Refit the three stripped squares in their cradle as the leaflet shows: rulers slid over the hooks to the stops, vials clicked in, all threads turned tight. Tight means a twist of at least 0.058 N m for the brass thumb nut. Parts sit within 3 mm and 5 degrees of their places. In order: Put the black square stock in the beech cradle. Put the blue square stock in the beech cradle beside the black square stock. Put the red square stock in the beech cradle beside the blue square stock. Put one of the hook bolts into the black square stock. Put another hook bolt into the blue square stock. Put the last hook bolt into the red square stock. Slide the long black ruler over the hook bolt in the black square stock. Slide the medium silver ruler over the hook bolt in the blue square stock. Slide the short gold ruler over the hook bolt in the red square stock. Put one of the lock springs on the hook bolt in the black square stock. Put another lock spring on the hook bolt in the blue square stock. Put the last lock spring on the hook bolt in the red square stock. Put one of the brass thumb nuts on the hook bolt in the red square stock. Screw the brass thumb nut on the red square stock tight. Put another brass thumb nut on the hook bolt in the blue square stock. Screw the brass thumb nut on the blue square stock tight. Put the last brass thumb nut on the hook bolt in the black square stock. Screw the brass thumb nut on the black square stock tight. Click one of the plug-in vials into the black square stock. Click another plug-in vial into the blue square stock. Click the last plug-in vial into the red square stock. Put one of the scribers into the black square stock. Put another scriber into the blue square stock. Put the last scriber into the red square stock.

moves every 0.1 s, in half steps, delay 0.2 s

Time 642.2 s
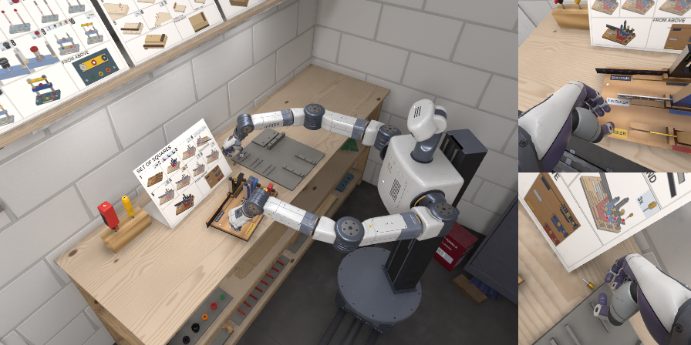C544 R468800589522597504404521520011t517528606i518566608m506543574r490540566l479539559e561747600 L483788481520591537597476507018t515469624i521436625m504437625r488436622l473434610e573746433

hold
hold
hold
R499516494500504500500
R500530488500510500500
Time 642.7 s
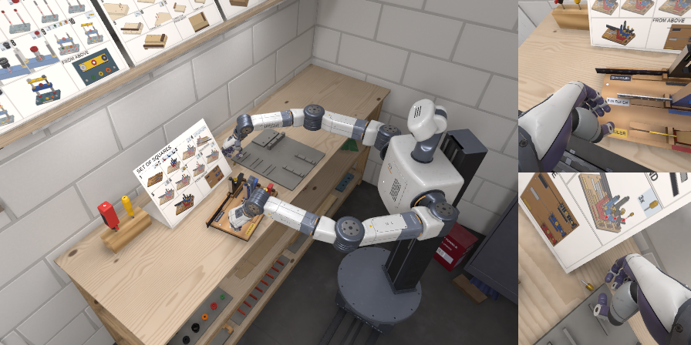C544 R467800589522598504404521520011t517528606i518566608m506543574r490540566l479539559e561747600 L483788481520591537597476507018t515469624i521436625m504437625r488436622l473434610e573746433

R501540484500514498500
R503538486500514500500e495506493
R502530490500510500500e497502493
R503520496e500504500
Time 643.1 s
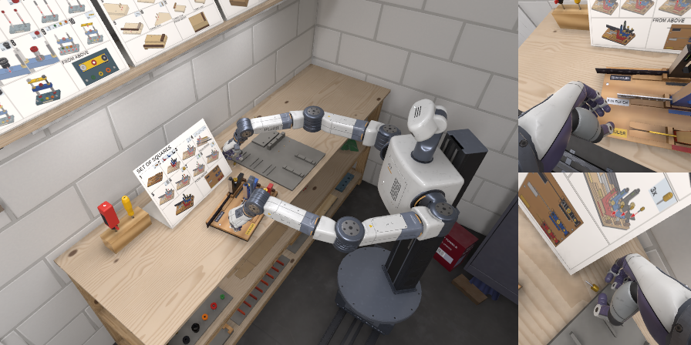C544 R467806587523597503406521526011t517528606i518566608m506543574r490540566l479539559e561750598 L483788481520591537597476507018t515469624i521436625m504437625r488436622l473434610e573746433

R500514500
R500512502
R498508500
hold
